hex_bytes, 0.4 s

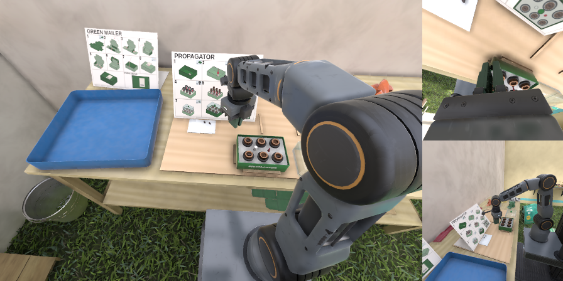R 81 451 409, 0 100 0, 83 0 56, 6. Base. Camera 553, 0 81 59, 100 0 0

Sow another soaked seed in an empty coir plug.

60E94F8027F8801485ECE800800800
